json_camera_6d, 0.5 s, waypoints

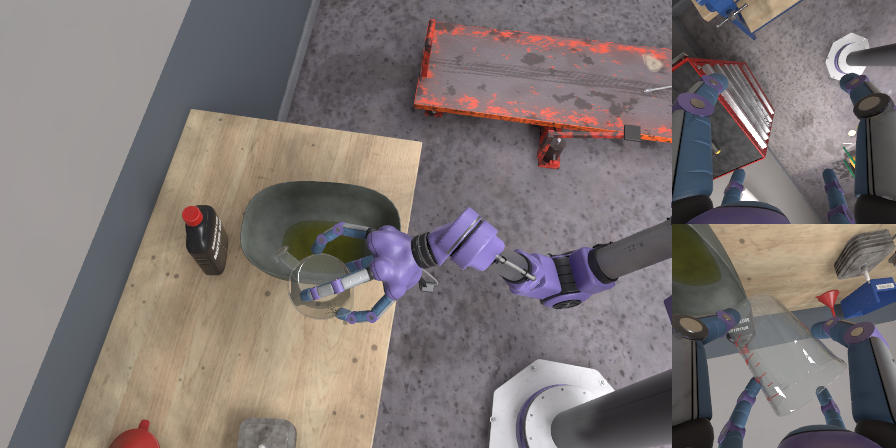R -7 104 1070, -83 30 46, -42 19 -89, 162, tips 0 -91 179, 65 0 180, 1 90 179, -62 -1 180. L 365 807 469, 5 42 91, -10 -90 43, 195, tips 0 110 179, 110 0 179, 0 -110 179, -110 0 179. Camera 2187, -5 -42 -91
{"right": {"position": [-0.007, 0.104, 1.070], "rotation": [0.353, 0.935, 0.030, -0.425, 0.189, -0.885], "gripper": 0.162, "thumb": [0.000, -0.091, 0.179], "index": [0.065, 0.000, 0.180], "middle": [0.001, 0.090, 0.179], "ring": [-0.062, -0.001, 0.180]}, "left": {"position": [0.365, 0.807, 0.469], "rotation": [-0.994, 0.110, 0.003, -0.098, -0.900, 0.425], "gripper": 0.195, "thumb": [0.000, 0.110, 0.179], "index": [0.110, 0.000, 0.179], "middle": [0.000, -0.110, 0.179], "ring": [-0.110, 0.000, 0.179]}}

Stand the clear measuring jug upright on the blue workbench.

{"right": {"position": [-0.002, 0.223, 1.068], "rotation": [0.564, 0.787, -0.249, -0.422, 0.015, -0.906], "gripper": 0.162, "thumb": [0.000, -0.091, 0.179], "index": [0.050, -0.001, 0.178], "middle": [0.000, 0.090, 0.179], "ring": [-0.050, -0.001, 0.178]}, "left": {"position": [0.366, 0.807, 0.469], "rotation": [-0.994, 0.109, 0.001, -0.098, -0.900, 0.424], "gripper": 0.195, "thumb": [0.000, 0.110, 0.179], "index": [0.110, 0.000, 0.179], "middle": [0.000, -0.110, 0.179], "ring": [-0.110, 0.000, 0.179]}}
